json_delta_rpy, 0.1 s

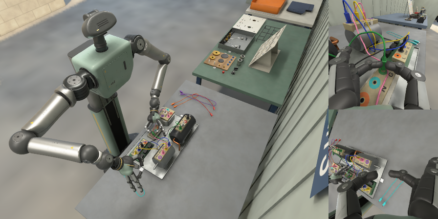R 521 -323 249, 40 49 -77, 42 -85 -32, 22, tips 0 -21 129, 23 101 131, 0 19 130, -23 103 129. L 351 -14 63, 50 -83 -25, -86 -51 -4, 4, tips 0 13 129, 23 -78 145, 0 -9 131, -23 -78 145. Base. Camera 905 -640 1247, -38 54 -75, 84 55 -4

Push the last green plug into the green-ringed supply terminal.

{"right": {"position": {"x": 0.3, "y": -0.1, "z": -0.2}}, "left": {"position": {"x": 0.4, "y": -0.2, "z": 4.3}, "grip": 0.00, "thumb": {"thumb_x": 0.0, "thumb_y": 1.1, "thumb_z": 1.2}, "middle": {"middle_x": 0.0, "middle_y": -0.8, "middle_z": 2.2}}}
